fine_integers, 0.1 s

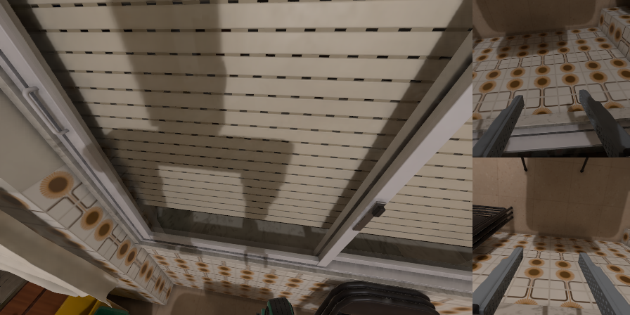R 385 -99 982, 0 0 -100, 0 100 0, 80. L 330 200 984, 48 0 -88, 0 100 0, 80. Base. Head 8 38. Camera 285 12 1848, 78 11 -61, 14 -99 0
38471,-9869,98224,2,31413,-2,8000,32952,19956,98421,1,26416,-1,8000,0,0,0,1437,6619

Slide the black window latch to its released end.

40032,-9554,97861,-65,30517,330,8000,33329,20361,99060,-48,26244,46,8000,1,4,0,1442,6624
